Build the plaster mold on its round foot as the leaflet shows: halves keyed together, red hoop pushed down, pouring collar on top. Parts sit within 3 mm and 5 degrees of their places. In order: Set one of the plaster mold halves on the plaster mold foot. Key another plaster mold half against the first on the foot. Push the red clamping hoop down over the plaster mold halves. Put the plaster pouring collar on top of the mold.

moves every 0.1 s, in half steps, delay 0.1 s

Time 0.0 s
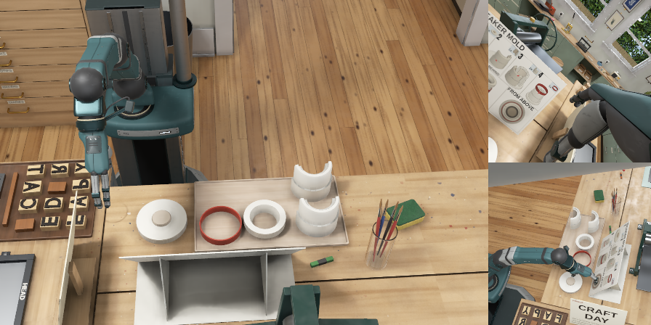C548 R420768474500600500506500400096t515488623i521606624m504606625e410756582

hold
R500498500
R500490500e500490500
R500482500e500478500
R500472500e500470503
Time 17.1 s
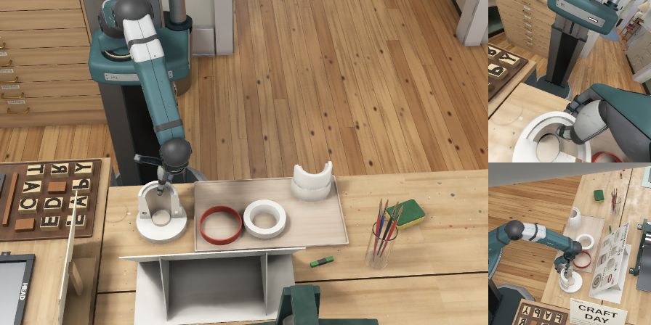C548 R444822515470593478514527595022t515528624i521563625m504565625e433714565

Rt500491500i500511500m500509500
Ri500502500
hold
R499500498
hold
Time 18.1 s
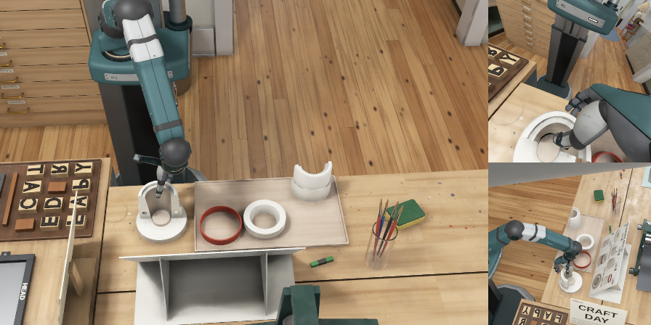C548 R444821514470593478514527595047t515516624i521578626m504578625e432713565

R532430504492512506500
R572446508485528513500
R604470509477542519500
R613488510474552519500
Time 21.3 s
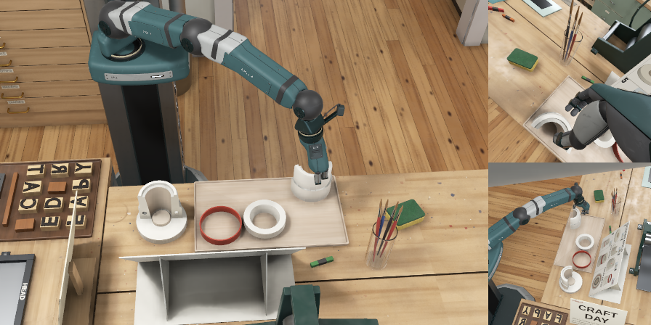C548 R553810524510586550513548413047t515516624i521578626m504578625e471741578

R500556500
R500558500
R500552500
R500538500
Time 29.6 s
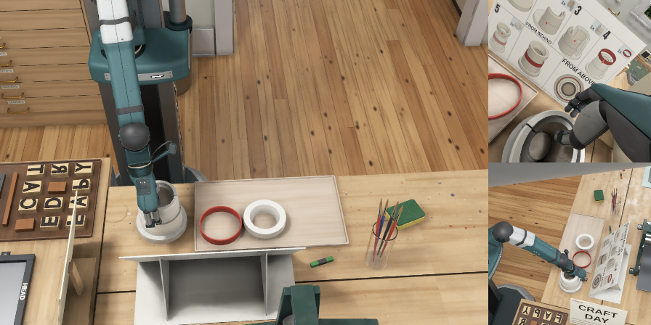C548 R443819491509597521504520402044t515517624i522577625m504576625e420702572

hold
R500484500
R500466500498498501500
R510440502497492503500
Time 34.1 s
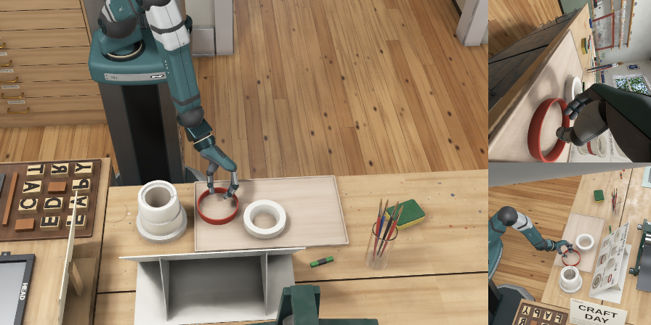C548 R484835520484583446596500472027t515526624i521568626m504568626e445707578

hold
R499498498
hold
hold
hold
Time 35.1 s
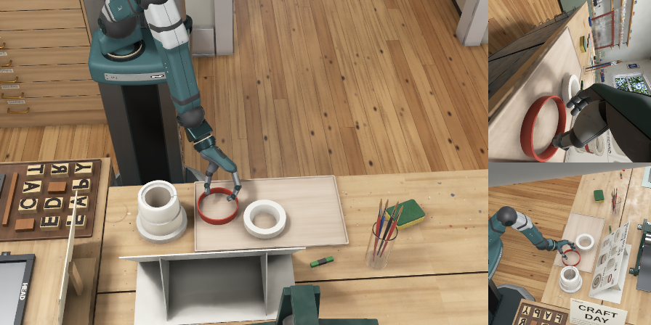C548 R484833518484582446596500471074t514503625i522596623m504587625e444706579

Rt501470484m500534485
Rt500486490i500512492m500517490
Rt501493494
Rt501497497
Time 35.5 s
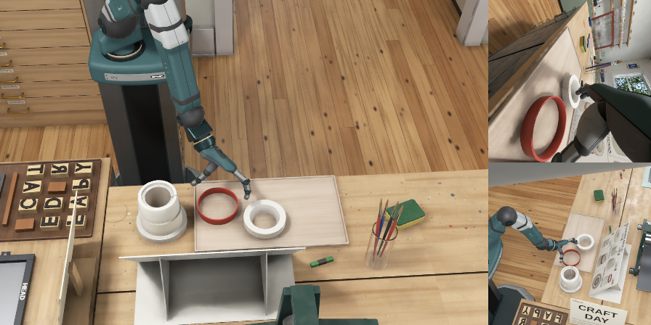C548 R484833518484582446596500471096t514466609i521628609m504629609e444706579

R500506500t501507505i500495504m500495504
R500516500t500506505i500494505m500490509
R500528500t500505504m500495504
R500538500t500502502i500495504m500495504
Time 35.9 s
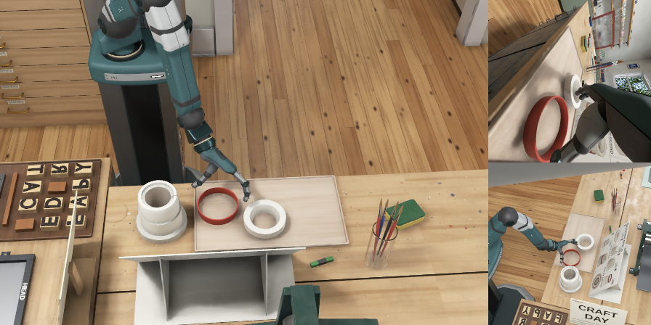C548 R484836518484583446596500471096t515470612i521625611m504624614e445707578

R500540500i500495504m500497502
R500532500t500502501
R498520501t500502501
Rt500502501
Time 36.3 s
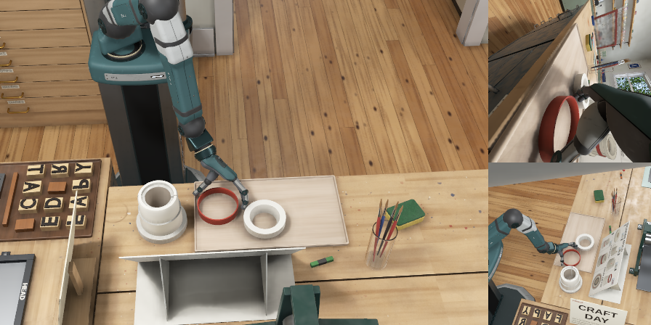C548 R484844518484583446596500471096t515471613i521620616m504620617e448713574

Rt500502502i500496502m500498501
Rt500501500i500499500m501500500
Rt500503501i500497501m500498500
Rt500504503i500497503m500495504
Rt500504503i500498502m500495503
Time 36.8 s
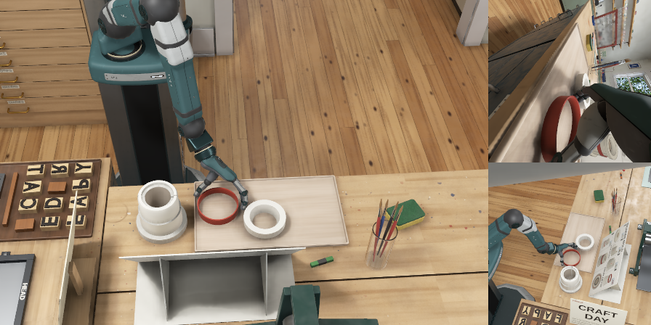C548 R484844518484582446596500471096t515475615i521617617m504619617e448714573

Rt500504502i500497502m500496503
Rt500503501i500495503m500495503
Rt500503502
hold
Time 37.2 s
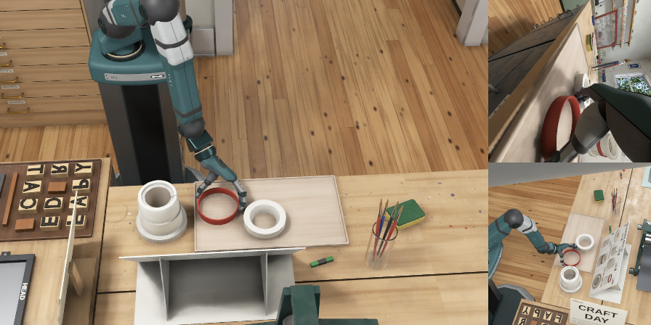C548 R484844518484582446596500471096t515480618i521613620m504613622e448714573

Rt500501501i500499500m500499500
Ri500498501m500499500
Rt500505501i500495501m500497500
Rt500506502i500495502m500496501
Rt500507502i500493503m500494502
Rt500507502
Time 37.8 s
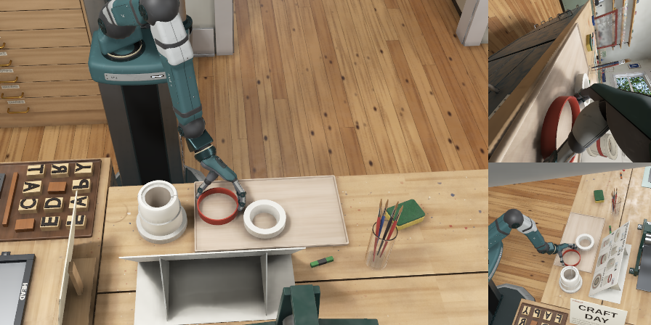C548 R484844518484582446596500471096t515481619i521609622m504612622e448714573

hold
Rt500505501
Rt499504501i500494502m500495501
R500494500t499505501i500493502
R500478500
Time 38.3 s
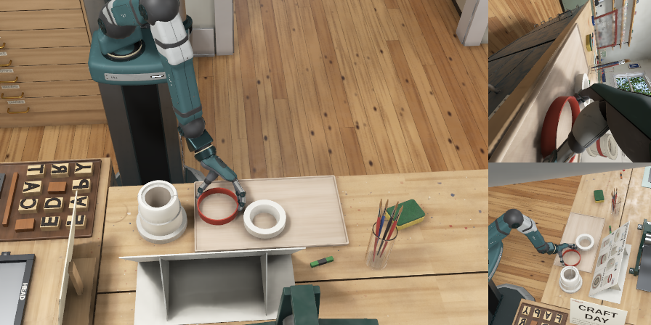C548 R484844518484583446596500471096t516482620i521609622m504611623e448714573

R499452498m501494501
R495422497500502500500
R488400495500504500500
R475390492501506502500
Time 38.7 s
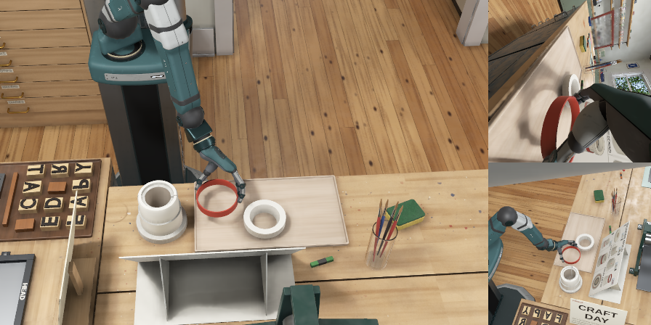C548 R483831518483583446595500470096t516483620i521609622m504611623e444706578

R459392485501508502500
R440404478500514500500
R417430470500518500500
R400460464500522500500
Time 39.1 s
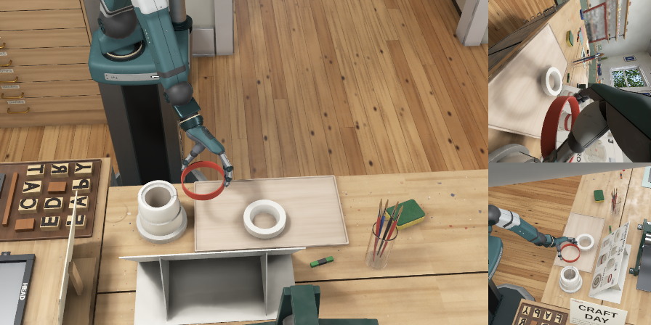C548 R473809515479583448593500463096t516483620i522609622m505611623e431691591

R394490461500524500500
R397512461500524500500
R415522467500520500500
R441520479501512502500
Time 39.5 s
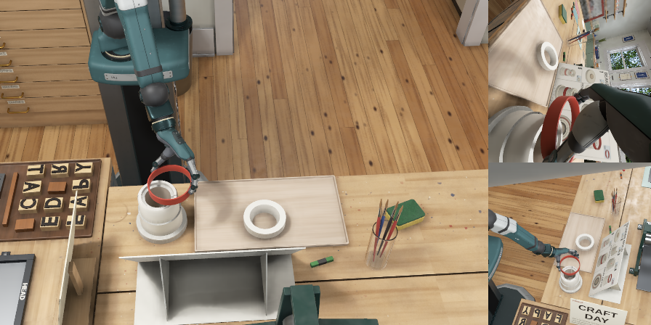C548 R452807507471583452585499447096t516483620i522609622m505611623e423689592

R464514488500506503500
hold
hold
hold
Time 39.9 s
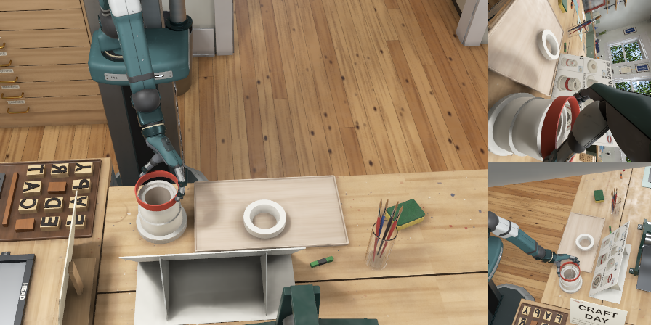C548 R445810505468583454583500444096t516483620i522609622m505611623e421690589

hold
hold
R497508503497500500500
R497518505496498501500
R498524504
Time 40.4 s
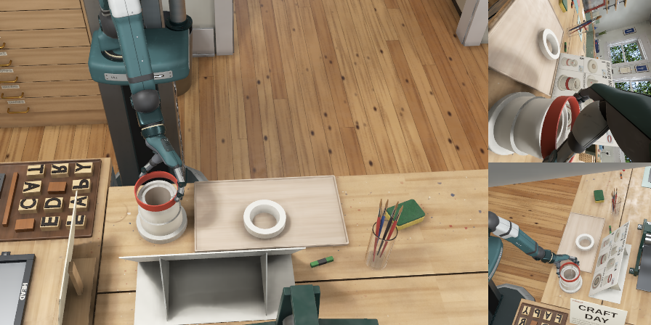C548 R445811506468582452583500444096t516483620i522609622m505611623e421690588

R500528503
R500536500
R500544500
R500546500
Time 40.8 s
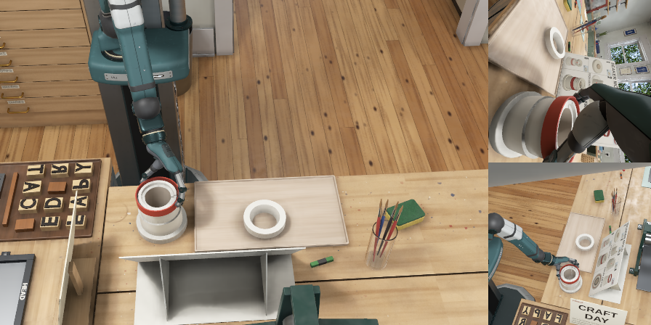C548 R445818506468582452583500444096t516483620i522609622m505611623e423694583

R500540500
R500530500
R500518500
R501508502
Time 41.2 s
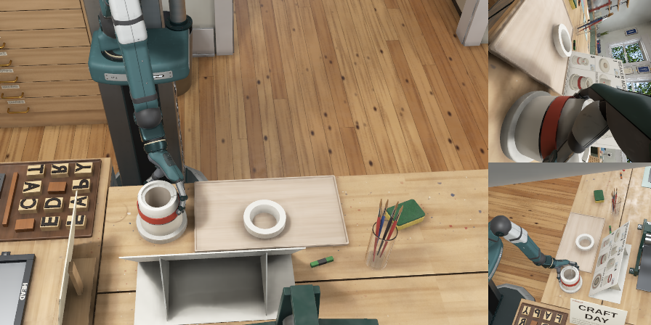C548 R445826506468582452583500444096t516482620i522609622m505611623e425699577

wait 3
R500500500t500502501i500497501m500497501
R500498500t501500500i501500500m501500500
R498496501t500498499i500502499m500502499
R498494504t501496497i500504497m500504497
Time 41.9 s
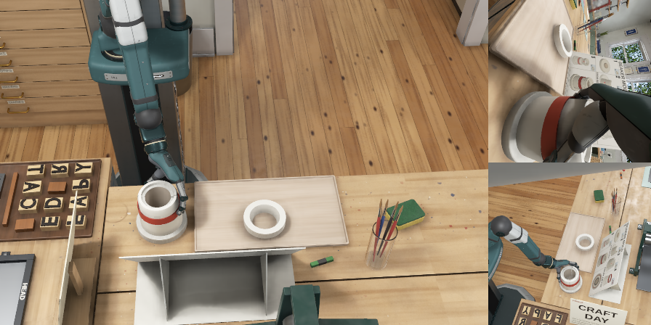C548 R445827506468582452583500444096t515482620i521609622m504612623e425700576

Rt500494496i499507495m500507495
Rt497496498i500507496
Rt499498499m500503498
Ri500502499
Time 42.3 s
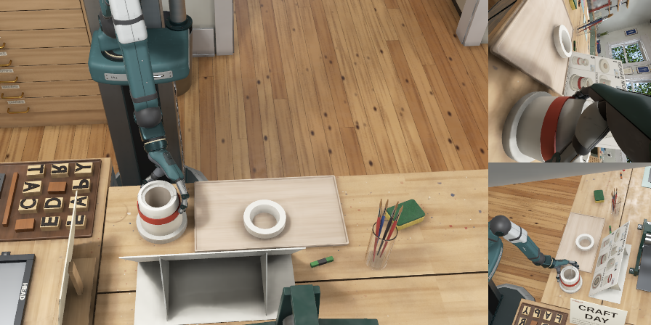C548 R445826507468582452583500444096t515476616i521616618m505618619e425699577

R500498500t500496497i500506496m500505496
R500484500t500494497i500505496
R501464502t500495497
R508438504500498500500
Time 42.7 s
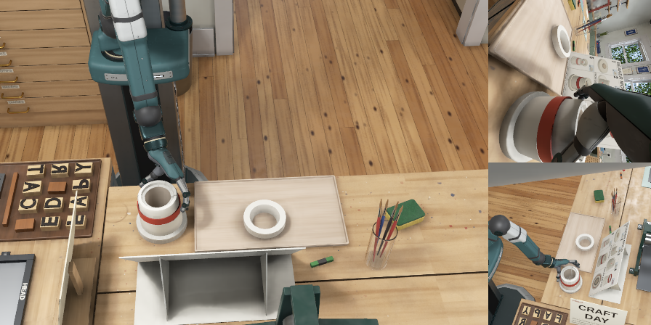C548 R445823506468582452583500444096t514472614i521622614m505623615e425698578

R525424505500494500500
R565450509500486500500
R604488512502480499500
R623516509504478499500
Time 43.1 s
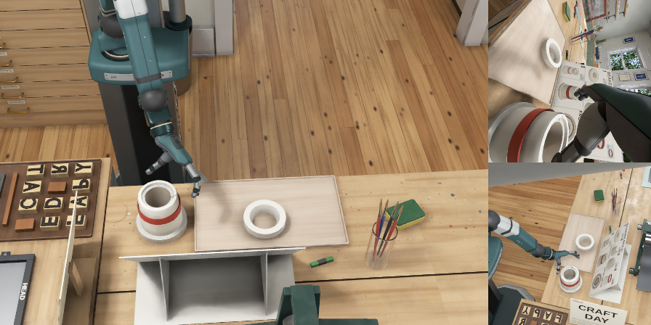C548 R455811508472582449587499451096t515470613i521623613m505624614e424691588

R627530508504478499500
R626536504503480497500
R625542500503482497500
R625546494503484497500
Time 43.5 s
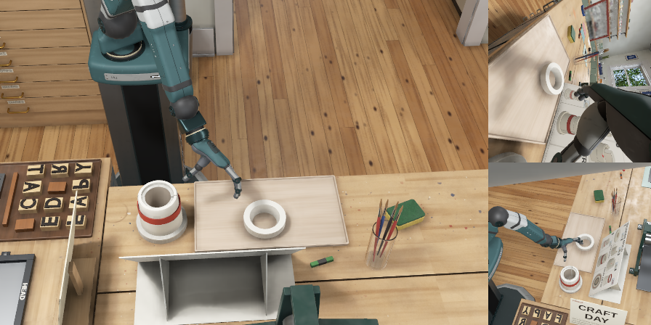C548 R482818508480583448594500465096t515470613i521623613m505624614e435697584

R623550491503486497500
R612552484502488499500
R597550482502490499500
R571538485502494499500
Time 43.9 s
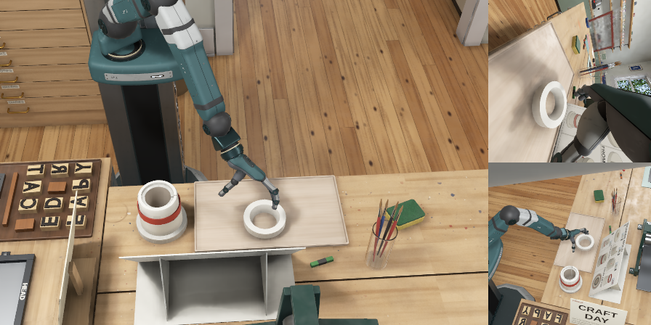C548 R506829505486585449597501475096t515470613i521623613m505624614e449710578

R545524491
R523510496499498498500
hold
R501502502
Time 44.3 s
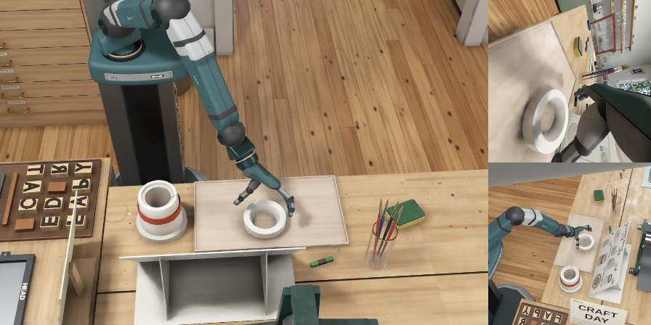C548 R515833503487585449597501477096t515470613i521623613m505624614e455718575

hold
hold
hold
R500510500
R500522500
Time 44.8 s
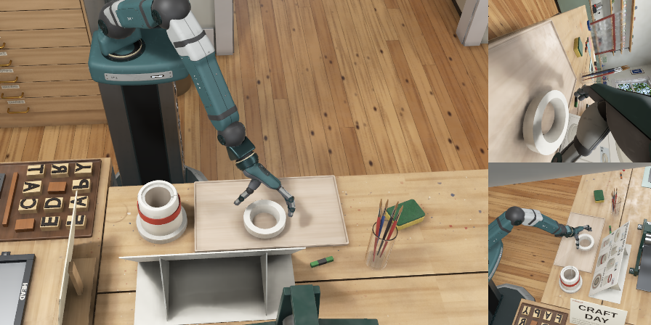C548 R515833503488585448597500477096t515470613i521623613m505624614e455718575

R500534500
R500542500
R498536501
R498526501
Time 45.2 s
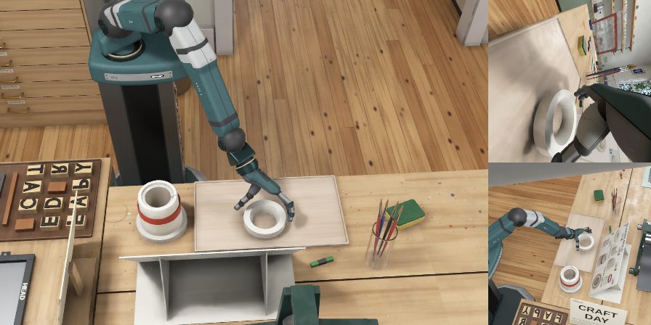C548 R515840503488585449597500477096t515470613i521623613m505624614e457723573

R500512500
hold
hold
Rt500504502i500494504m500494504
Rt500512507i500488508m500488508
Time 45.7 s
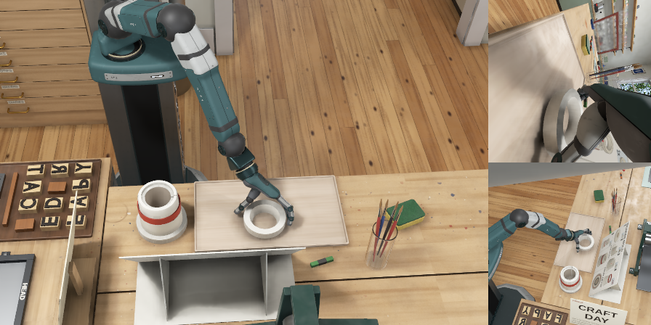C548 R515844503488585449597500477096t515470613i521623613m505624614e458726572

Ri500488508m500488508
Ri500502498m500488507
R497502500t501499500i500499500m500498501
Rt501499498i500494502m500500499
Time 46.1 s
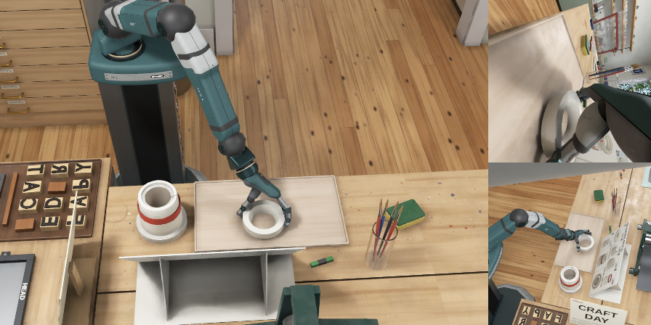C548 R515843503488585448597500477096t515478618i521617618m504614622e458725572

Rt500499498i500492504m500499498
Rt500505501i500490505m500495501
Rm500495502
Rt500506503i499493503
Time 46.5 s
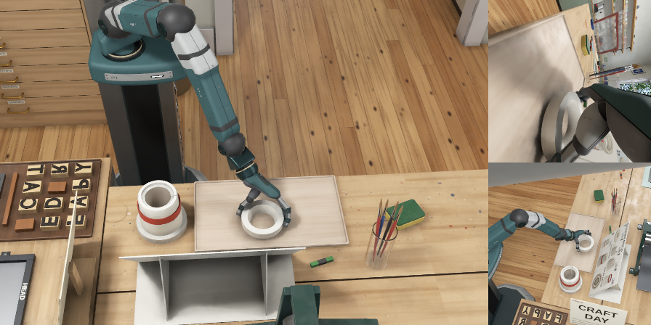C548 R515844503488585448597500477096t515478617i521612620m504612621e458726572

Rt500507503i499492503m500496502
Rt500509503i499490504m500495502
Rt500510503m500494502
Ri500488504
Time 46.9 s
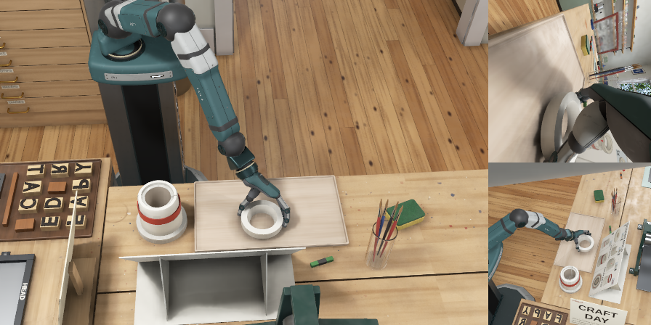C548 R515843503488585448597500477096t516481619i521612621m504611623e458725572

hold
hold
R500490500
R497474500
R482450500500504500500
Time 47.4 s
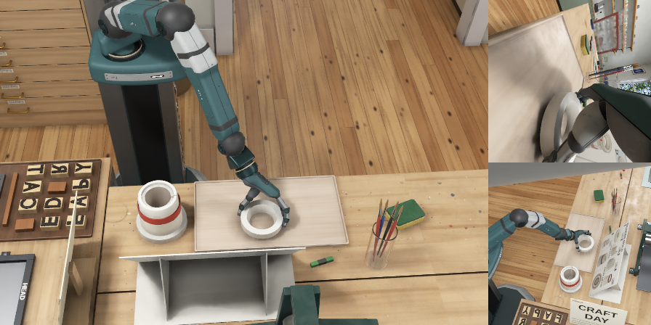C548 R515842503487585449597500477096t517481619i522611621m504610623e458725572

R459430501500506500500
R436424501500508500500
R421426499500512500500t497509502m500494501
R412430498500514500500
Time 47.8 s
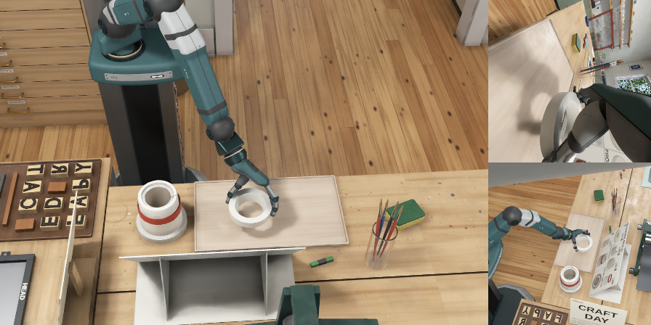C548 R504828503485585449596500472096t517481619i522611621m505610623e451713576

R407434497500514500500
R404440497500514500500
R400444495501516502500
R395452496501518502500
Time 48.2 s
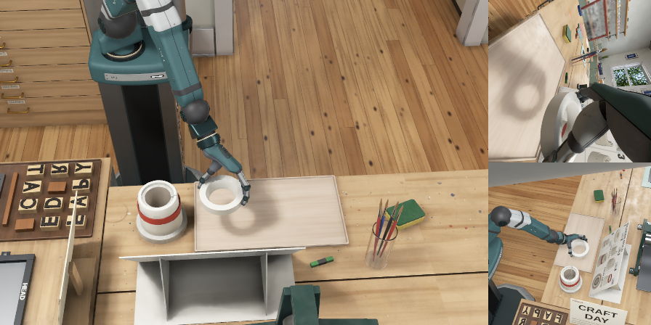C548 R484814503480585451593500462096t516481619i522611621m505610623e438700582

R392458496500518500500
R390470496500520500500
R387484496501520502500
R394500495501520502500
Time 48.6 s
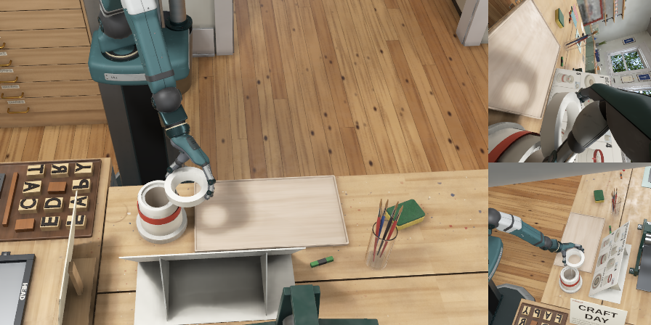C548 R461806503474585454586500449096t516481619i522611621m505610623e427691589

R408514496500518500500
R435518497500514500500
R459516498
R477510498500504503500
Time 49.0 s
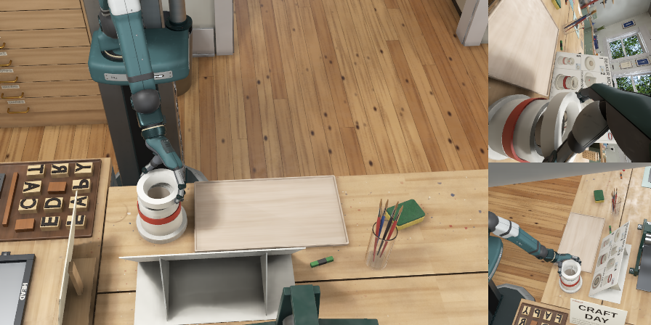C548 R445809503469585458580500440096t516481619i522611621m505610623e421690589

hold
hold
hold
R501504502498496504500
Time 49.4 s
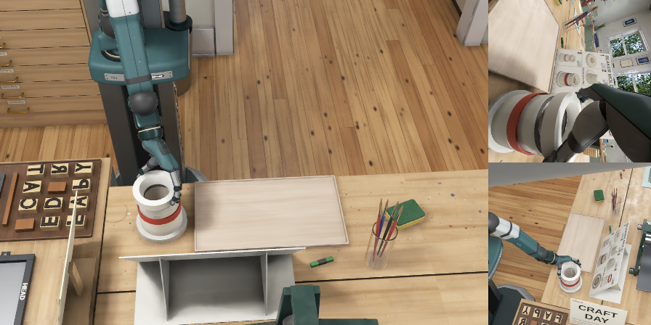C548 R443810503468585458579500439096t516481619i522611621m505610623e420690588

R502508506497494505500
R502512506497496503500
R501514502498498501500t497508502m500493501
R500512500
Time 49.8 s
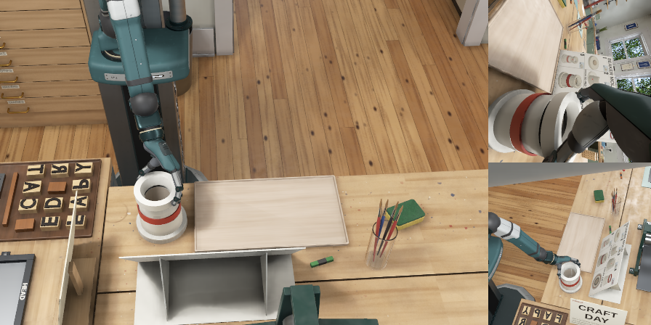C548 R444812504467583456581501442096t516481619i522611621m505610623e421691587

R500510500
R500506503
hold
R500500500
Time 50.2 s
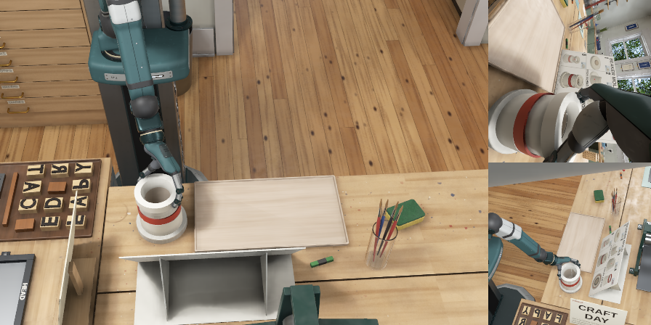C548 R444814504467583455581501442096t515481619i522611621m505610623e421692585

hold
Rt500507502i499491503m500495501
Rt499502500i500497501m500498500
Rt500499499i500501499m500501499
R497498500t498497498i500503498m500503498
Rt500495498i500505497m500505497
R500498500t502491494i500511492m500511492
Rt498493495i500509494
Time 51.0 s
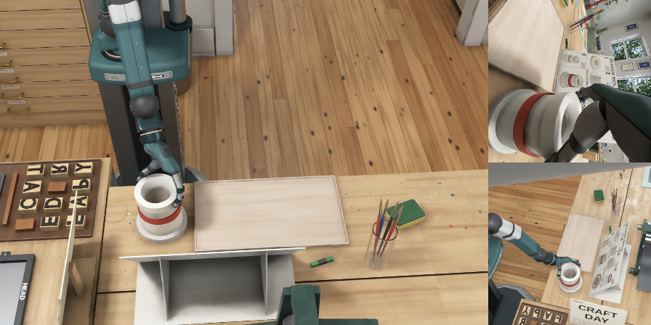C548 R444814504467583455581501442096t515478617i522614619m505613621e421692585

Rt497496497i499505496
R500498500t499499499
R498486501t501500500m499501500
R498468501
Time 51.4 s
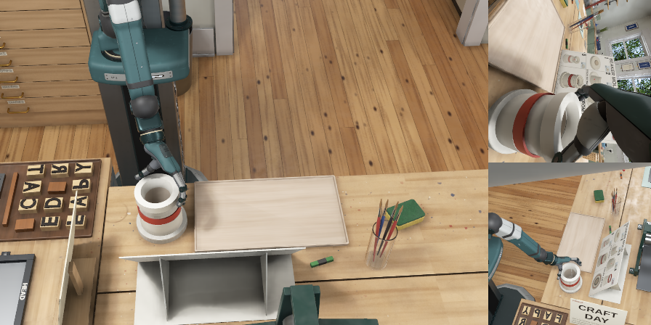C548 R444813503467583455581501442096t514471613i521622613m505623614e421692585

R498442510
R494422521
R487420540
R484430553
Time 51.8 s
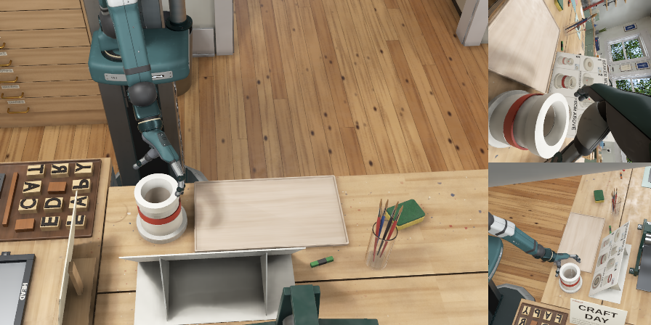C548 R443802506467583455581501442096t515471613i521622613m504623615e418686595

R486452546
R490472529501500502500
R495488512
hold
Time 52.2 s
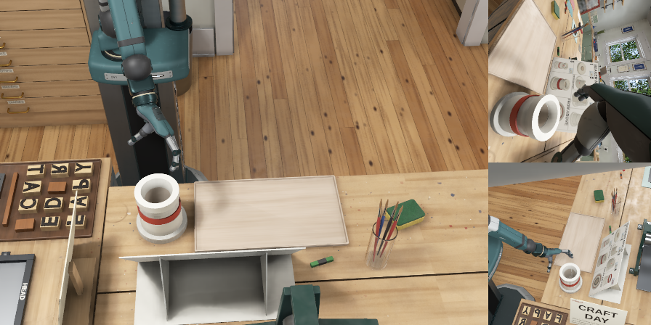C548 R440790515467583455582501442096t515471613i521622613m504623615e413681611

hold
R499500498
hold
hold
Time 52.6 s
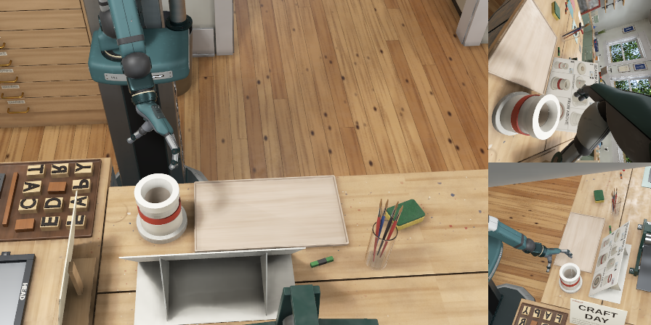C548 R440790516467583455582501442096t515471613i521622613m504623615e413681612

hold
hold
hold
hold
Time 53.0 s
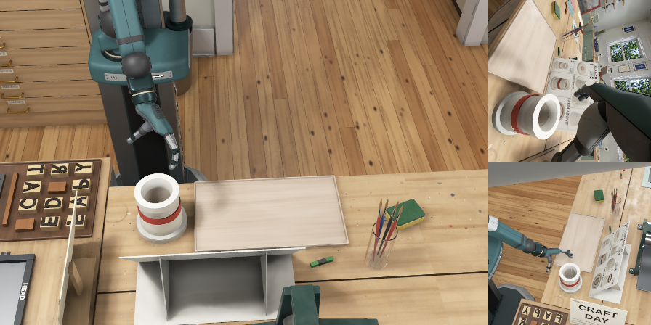C548 R440790516467583456582501442096t515471613i521622613m504623615e413681612

done
